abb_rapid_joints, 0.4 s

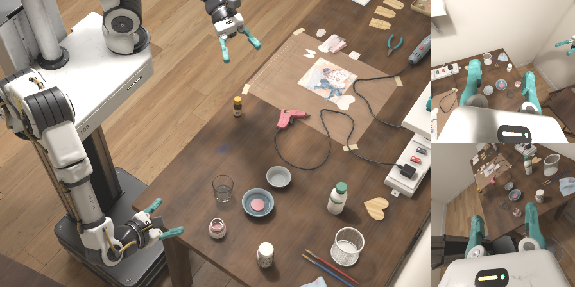R joints 16 49 -8 94 -112 -82 -130, 496 -179 385, 13 89 -44, 94 -25 -22, 72. L joints 42 -7 4 144 -88 -58 -142, 411 245 539, 82 -42 -38, -51 -84 -16, 72. Torso joints 844. Camera 973 -594 1573, -35 45 -82, 80 59 -2
T_ROB_R: MoveAbsJ [16.2,48.7,-8.4,93.8,-112.4,-81.8,-130.0], vmax, fine, tool0;
T_ROB_R: g_MoveTo 72.0;
T_ROB_L: MoveAbsJ [42.3,-7.1,4.3,143.7,-88.2,-57.7,-142.3], vmax, fine, tool0;
T_ROB_L: g_MoveTo 72.0;
Set_torso [844.3];

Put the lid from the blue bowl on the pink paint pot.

T_ROB_L: MoveAbsJ [41.7,-6.1,4.7,143.6,-84.8,-57.4,-139.8], vmax, fine, tool0;
